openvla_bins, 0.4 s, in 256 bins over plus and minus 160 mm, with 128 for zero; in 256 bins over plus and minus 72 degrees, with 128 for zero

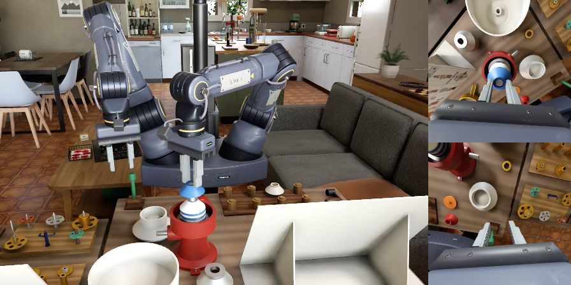R -258 62 981, 0 93 36, -92 14 -36, 40. L -54 89 852, 0 93 36, -77 -23 60, 28. Base. Camera 614, 0 -93 -36

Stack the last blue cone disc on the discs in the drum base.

128 128 128 128 128 128 94 128 152 137 128 128 128 55 128 128 128
